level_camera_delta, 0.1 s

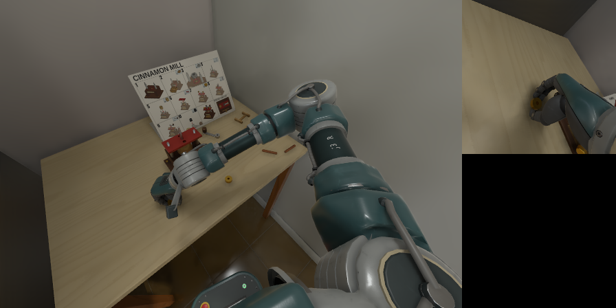R -201 538 240, 0 100 0, -98 0 18, 27, tips 15 23 125, 24 64 126, 6 65 126, -10 41 66, -21 39 59. Base. Camera 554, 0 77 64, 100 0 0

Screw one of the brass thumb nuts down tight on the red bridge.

R500500500500500500480t500506500i500493500m500494500r500500500l500500499 B500500500
